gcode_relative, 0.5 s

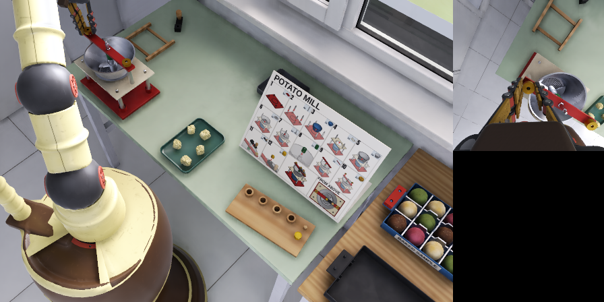R 633 353 234, 0 0 -100, 19 -98 0, 27. Base. Camera -286 -476 1254, 50 18 -85, 33 -94 0

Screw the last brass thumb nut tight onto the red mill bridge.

G91 G1 X-1.2 Y-1.1 Z-0.2 A-0.4 B-0.4 C-60.2 S17.2
